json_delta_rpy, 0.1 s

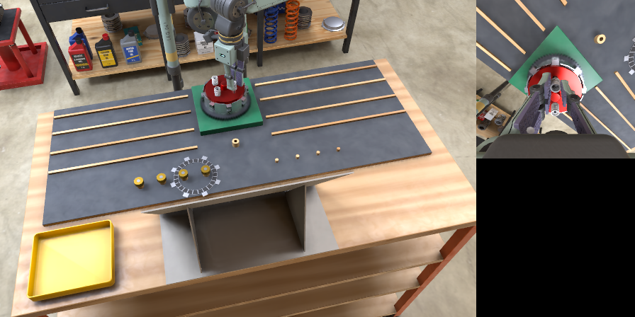R 558 28 138, 0 0 -100, 71 -70 0, 16. Base. Camera 1438 -110 926, -60 10 -79, 20 98 -3

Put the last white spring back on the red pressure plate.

{"arm": {"position": {"x": 0.0, "y": 0.0, "z": -4.8}, "grip": 0.09}}
